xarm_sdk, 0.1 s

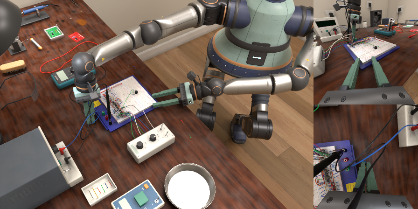R 549 -592 15, 24 3 -97, 53 -84 11, 3. L 418 -379 20, 22 -93 -28, -97 -23 0, 36. Camera 1093 -276 817, -63 -9 -77, -17 98 2
right.set_servo_cartesian([549.4, -591.8, 14.5, 173.7, -12.6, 33.6])
right.set_gripper_position(33)
left.set_servo_cartesian([417.8, -378.9, 20.4, 179.5, -73.8, -76.2])
left.set_gripper_position(382)

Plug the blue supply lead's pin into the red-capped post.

right.set_servo_cartesian([550.0, -592.0, 11.5, 173.9, -12.1, 34.6])
right.set_gripper_position(67)
left.set_servo_cartesian([419.1, -377.0, 5.8, 178.0, -71.5, -74.4])
